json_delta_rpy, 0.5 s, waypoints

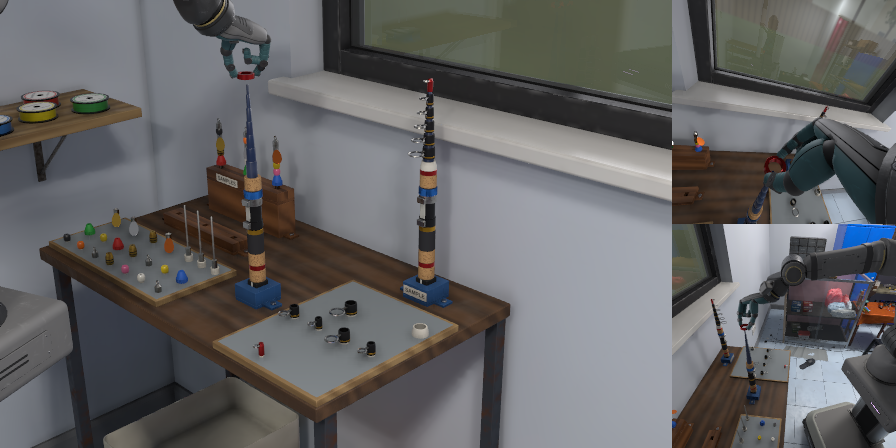R 590 -136 401, 35 28 -89, 63 -78 0, 14, tips 13 19 105, 13 55 106, 5 37 57. Base. Camera -677 -905 748, 83 41 -38, 43 -90 -2

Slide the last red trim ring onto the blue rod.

{"arm": {"position": {"x": -0.5, "y": 3.0, "z": -111.9}, "grip": 0.01, "thumb": {"thumb_x": 0.5, "thumb_y": 5.4, "thumb_z": -0.9}, "index": {"index_x": 1.3, "index_y": -5.6, "index_z": -1.3}, "middle": {"middle_x": 0.0, "middle_y": 0.1, "middle_z": 0.2}}, "base": {"forward": -0.1, "left": 0.1, "turn_left": 0.0}}
